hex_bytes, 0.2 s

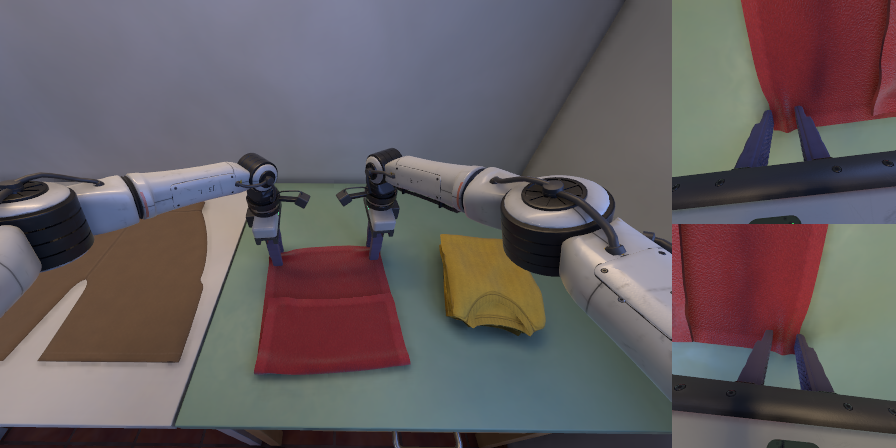R 98 545 449, 0 100 0, -8 0 100, 33. L -153 545 429, 0 100 0, 8 0 -100, 33. Base. Head 3 45. Camera 1361, 0 71 71, 100 0 0

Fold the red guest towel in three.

8017F17FC800800800BDE80281080A8058057FDBE9800800800800800
